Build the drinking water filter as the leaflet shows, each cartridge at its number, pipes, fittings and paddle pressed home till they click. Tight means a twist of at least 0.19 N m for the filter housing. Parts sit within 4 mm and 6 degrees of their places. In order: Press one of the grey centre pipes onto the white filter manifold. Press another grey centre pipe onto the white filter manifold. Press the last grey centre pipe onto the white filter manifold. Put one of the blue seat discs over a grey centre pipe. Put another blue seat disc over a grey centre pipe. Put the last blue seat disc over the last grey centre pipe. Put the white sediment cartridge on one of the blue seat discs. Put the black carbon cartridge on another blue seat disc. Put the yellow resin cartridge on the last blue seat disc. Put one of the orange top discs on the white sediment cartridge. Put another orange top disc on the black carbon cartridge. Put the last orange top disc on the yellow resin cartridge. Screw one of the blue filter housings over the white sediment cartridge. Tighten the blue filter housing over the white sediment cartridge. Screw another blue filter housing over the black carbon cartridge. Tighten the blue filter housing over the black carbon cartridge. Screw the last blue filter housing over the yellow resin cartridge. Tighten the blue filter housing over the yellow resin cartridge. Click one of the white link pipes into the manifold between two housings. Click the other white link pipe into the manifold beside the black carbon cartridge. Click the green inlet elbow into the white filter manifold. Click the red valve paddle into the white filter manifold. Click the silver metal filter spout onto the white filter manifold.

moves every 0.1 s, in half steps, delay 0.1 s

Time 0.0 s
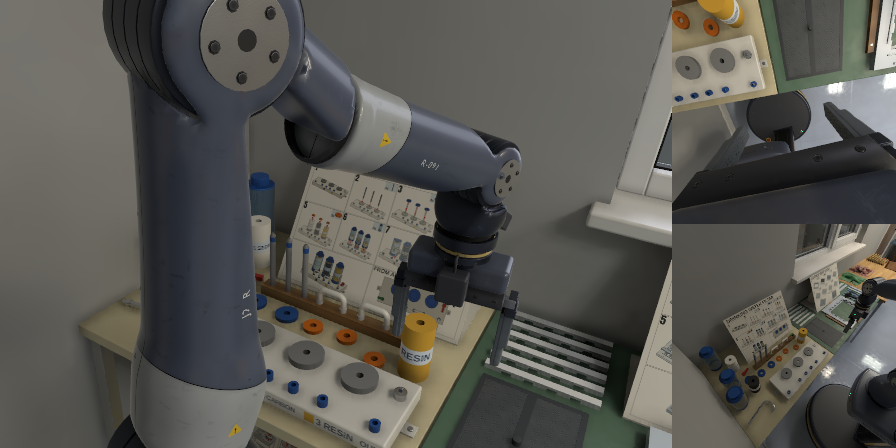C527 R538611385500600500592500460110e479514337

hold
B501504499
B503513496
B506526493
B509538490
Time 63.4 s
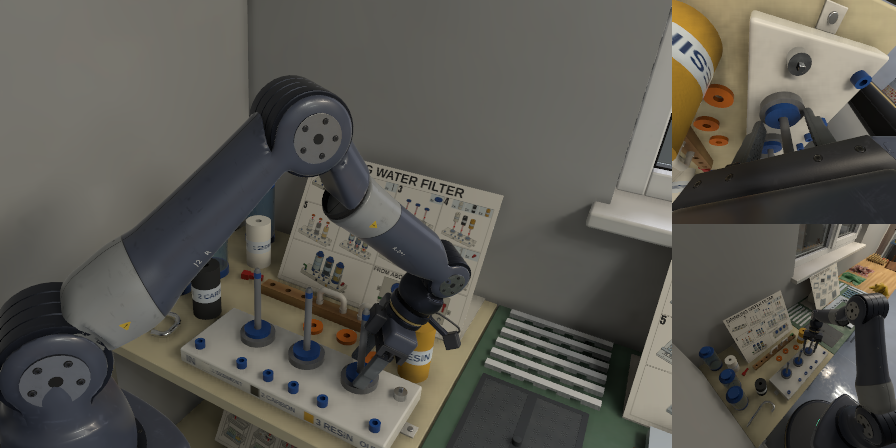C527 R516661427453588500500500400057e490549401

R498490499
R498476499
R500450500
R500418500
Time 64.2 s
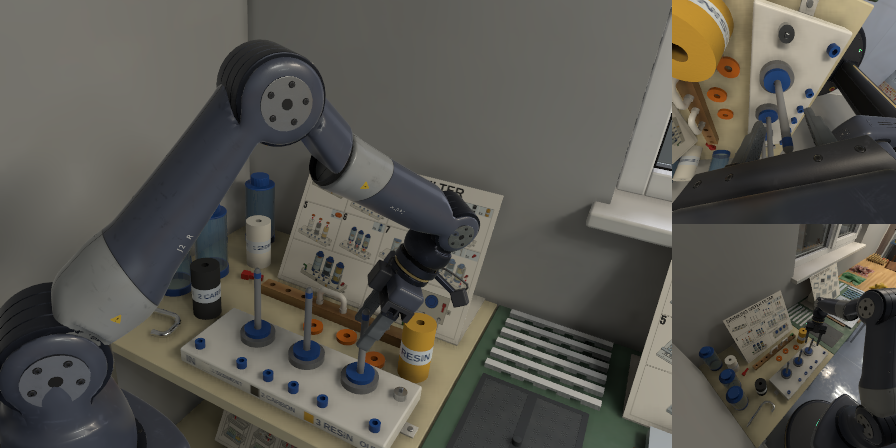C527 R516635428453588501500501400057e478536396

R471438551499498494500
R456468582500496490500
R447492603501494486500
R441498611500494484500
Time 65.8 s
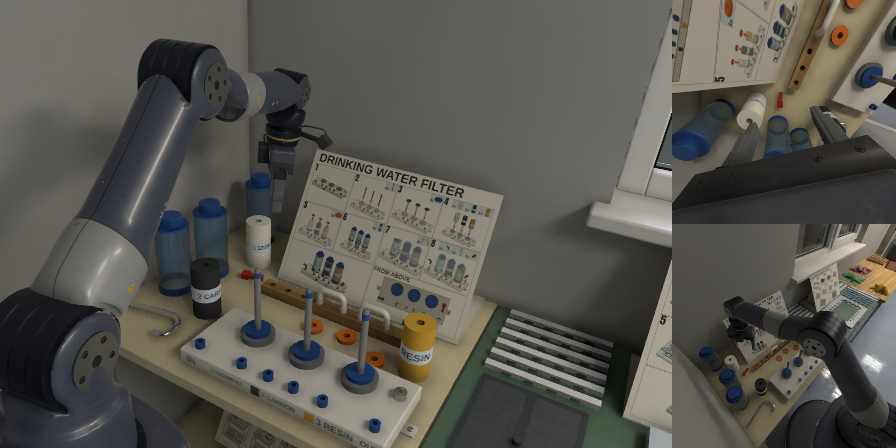C527 R471625517493600498515499401074e447552441

R461546576503496490500
R476570547504498495500
R490572523502498497500
R498554506
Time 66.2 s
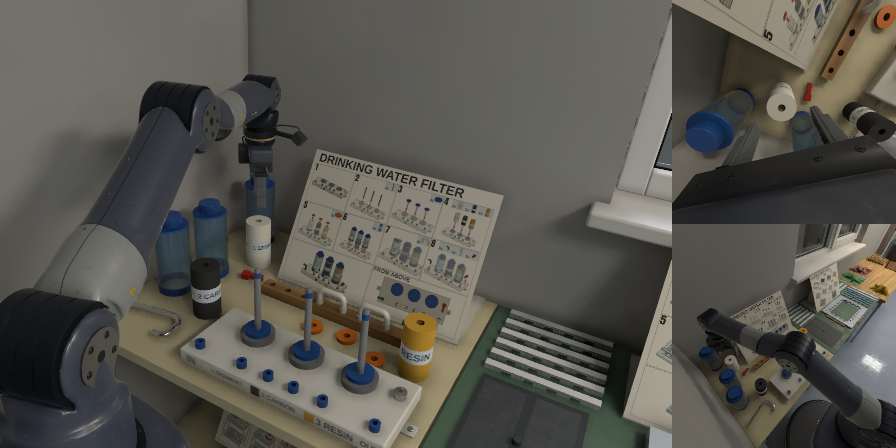C527 R463637531499600499517499401074e444566450

R501528498
R501512496
hold
hold
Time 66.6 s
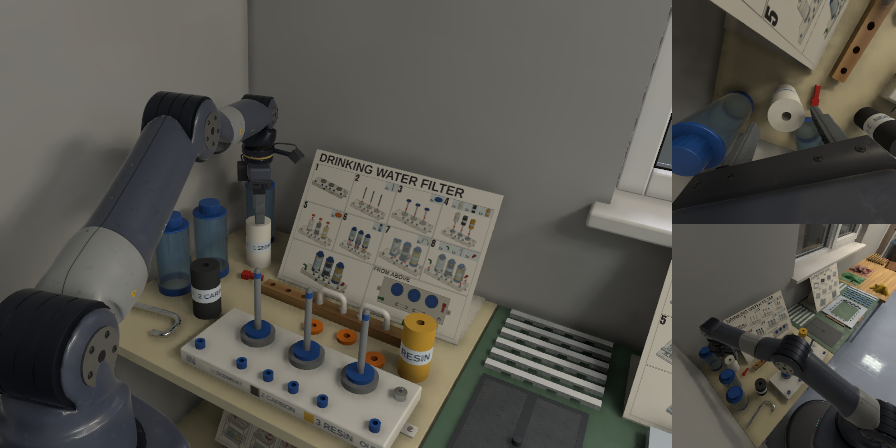C527 R463643532500600500518500402074e444567451

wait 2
R502496497
hold
R502496497
hold
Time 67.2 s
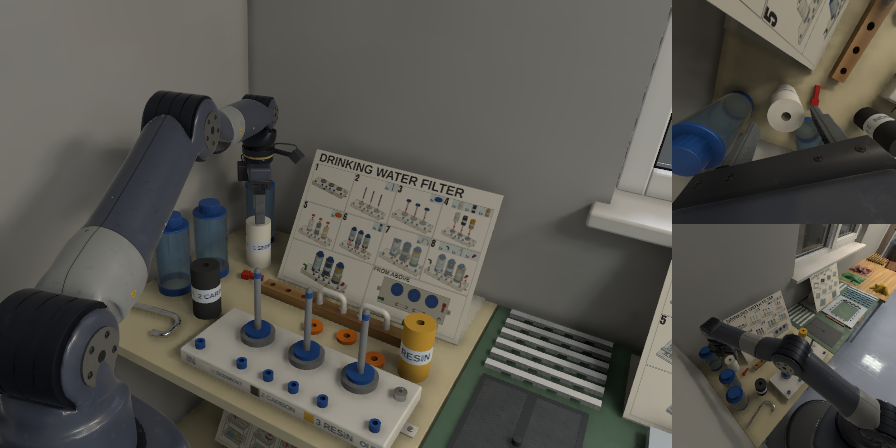C527 R463643531500600500518500402074e444567450

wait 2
R499510494
R499524492
R499542494
R500554497
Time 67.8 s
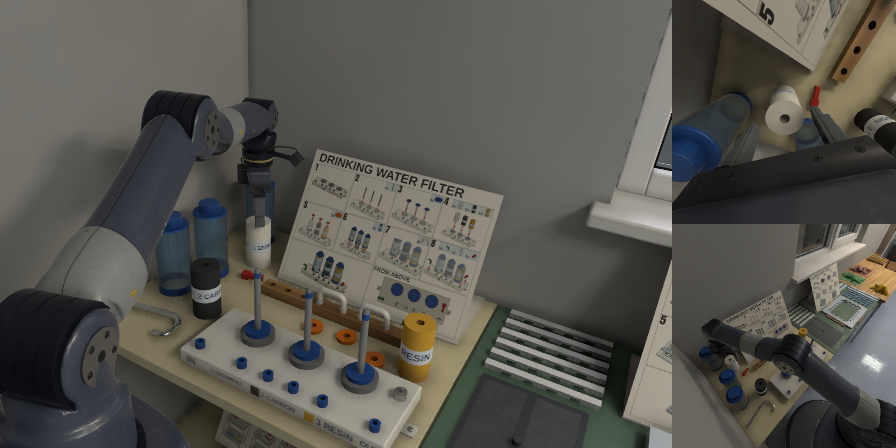C527 R463645531500600500518500402074e444567450

R501548498
R500530497
R501514496
hold
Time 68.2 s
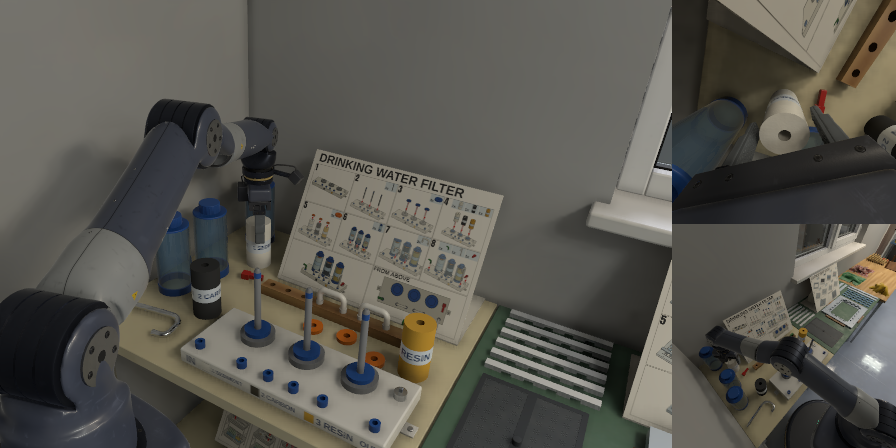C527 R463655531500600500518500402074e444570452

R501498498
R501498498500500500460
R501498498500500500460
R500498497502500501460
